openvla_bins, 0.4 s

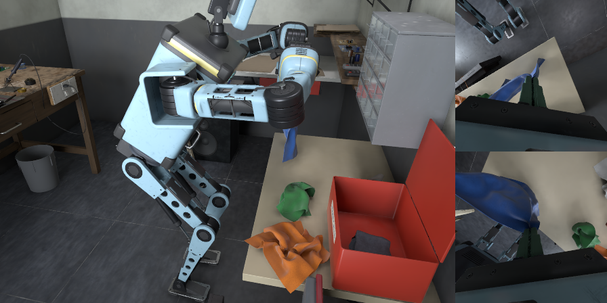R 218 -146 1185, -4 81 59, 65 47 -59, 2. L 236 -235 1335, -8 91 40, 82 -17 54, 2. Base. Camera 672, 0 -87 -49

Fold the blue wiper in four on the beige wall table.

105 109 104 128 149 147 0 124 110 107 129 133 135 2 128 128 128
